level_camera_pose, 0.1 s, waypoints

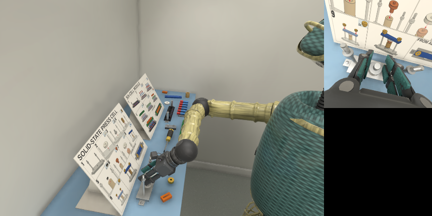R -46 672 636, -67 73 13, 19 0 98, 35. Base. Camera 737, 2 47 88, 100 -3 0
R489668409433573513519500598035 B500500500

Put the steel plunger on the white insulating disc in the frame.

R488670409433573513519500598028
